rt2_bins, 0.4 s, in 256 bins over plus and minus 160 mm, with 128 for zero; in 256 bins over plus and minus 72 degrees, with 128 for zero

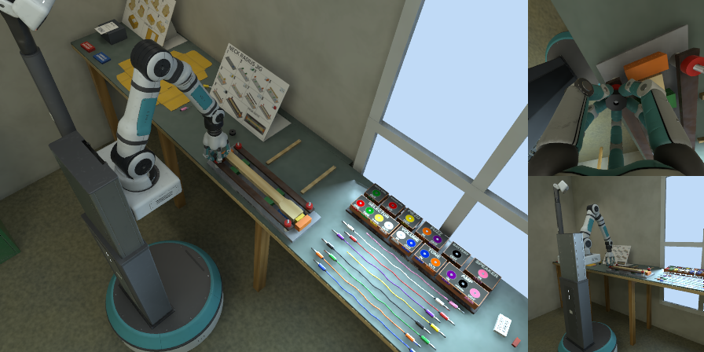R 420 13 86, 0 0 -100, 22 -98 0, 26, tips 0 -20 145, 20 -7 145, 14 17 145, -11 17 145, -20 -6 146. Base. Camera -278 -961 1446, 45 43 -78, 73 -69 3

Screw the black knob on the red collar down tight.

0 128 128 129 128 128 49 237 128 128 128 128 128 128 127 128 128 128 128 128 129 128 127 128 128 128
